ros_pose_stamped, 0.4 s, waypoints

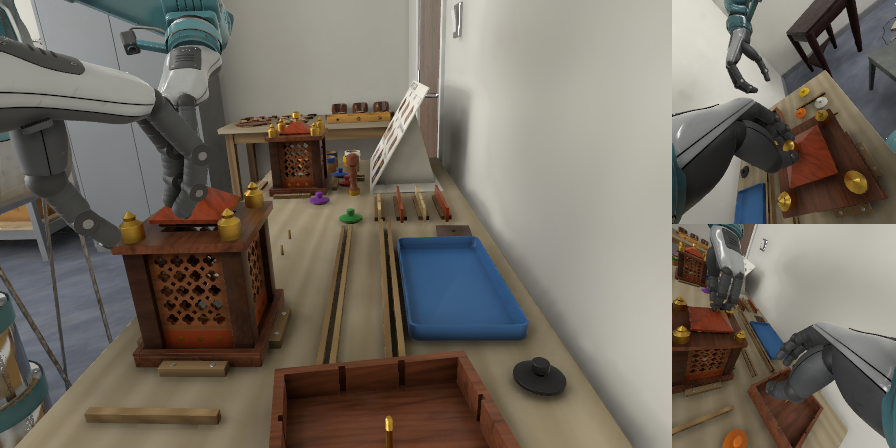R 422 -204 1060, 3 35 -94, 74 62 25, 36, tips 15 21 124, 24 72 125, 6 73 125. L 374 5 1047, -2 0 -100, -25 97 0, 13, tips 15 -32 124, 24 -60 125, 7 -60 125. Base. Camera 590 -494 1153, -9 94 -34, 100 8 -5
right_pose: {position: {x: 0.4216, y: -0.2043, z: 1.0596}, orientation: {x: -0.399, y: -0.899, z: -0.168, w: 0.060}}
right_gripper: {position: 0.0362}
right_thumb: {thumb_x: 0.0151, thumb_y: 0.0212, thumb_z: 0.1240}
right_index: {index_x: 0.0239, index_y: 0.0724, index_z: 0.1252}
right_middle: {middle_x: 0.0065, middle_y: 0.0726, middle_z: 0.1251}
left_pose: {position: {x: 0.3738, y: 0.0050, z: 1.0465}, orientation: {x: 0.124, y: -0.992, z: 0.000, w: 0.008}}
left_gripper: {position: 0.0133}
left_thumb: {thumb_x: 0.0151, thumb_y: -0.0319, thumb_z: 0.1236}
left_index: {index_x: 0.0237, index_y: -0.0602, index_z: 0.1252}
left_middle: {middle_x: 0.0067, middle_y: -0.0603, middle_z: 0.1246}
base: {forward: 0.0000, left: 0.0000, turn_left: 0.000}

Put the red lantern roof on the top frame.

right_pose: {position: {x: 0.4216, y: -0.2043, z: 1.0595}, orientation: {x: -0.399, y: -0.899, z: -0.168, w: 0.060}}
right_gripper: {position: 0.0364}
right_thumb: {thumb_x: 0.0152, thumb_y: 0.0213, thumb_z: 0.1240}
right_index: {index_x: 0.0246, index_y: 0.0726, index_z: 0.1252}
right_middle: {middle_x: 0.0062, middle_y: 0.0731, middle_z: 0.1250}
left_pose: {position: {x: 0.3733, y: 0.0050, z: 1.0444}, orientation: {x: 0.124, y: -0.992, z: 0.000, w: 0.001}}
left_gripper: {position: 0.0000}
left_thumb: {thumb_x: 0.0172, thumb_y: -0.0479, thumb_z: 0.1187}
left_index: {index_x: 0.0219, index_y: -0.0509, index_z: 0.1221}
left_middle: {middle_x: 0.0064, middle_y: -0.0532, middle_z: 0.1215}
base: {forward: 0.0001, left: -0.0002, turn_left: 0.000}
